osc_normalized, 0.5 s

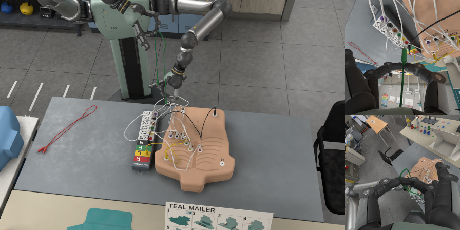R 572 152 645, 43 73 -54, 67 -66 -35, 0, tips 0 -12 130, 23 78 145, 0 2 132, -23 78 145. L 591 170 234, 31 -45 -84, 83 56 0, 1, tips 0 12 129, 23 -102 130, 0 -7 131, -23 -100 132. Base. Camera 1675 83 1571, -59 7 -81, 14 99 -2

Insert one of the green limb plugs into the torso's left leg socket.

[-0.001, -0.001, -0.028, 0.000, 0.000, 0.000, 1.00, 0.000, 0.000, 0.000, 0.000, 0.000, 0.000, 0.000, 0.000, 0.000, 0.000, 0.000, 0.000, -0.010, 0.097, -0.008, 0.000, 0.000, 0.000, 0.99, 0.000, -0.034, -0.028, 0.000, 0.053, 0.042, 0.000, 0.052, -0.045, 0.000, 0.078, 0.054, 0.000, 0.000, 0.000]
